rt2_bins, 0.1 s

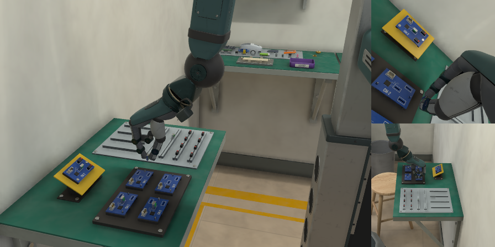R 20 -503 48, -3 -4 -100, -8 -100 4, 0, tips 15 37 124, 16 56 125, 7 43 71. Base. Camera 656 -254 427, -88 -23 -41, -25 97 0

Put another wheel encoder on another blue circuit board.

0 128 128 128 128 128 128 255 128 128 128 128 128 128 128 128 128 136 128 128
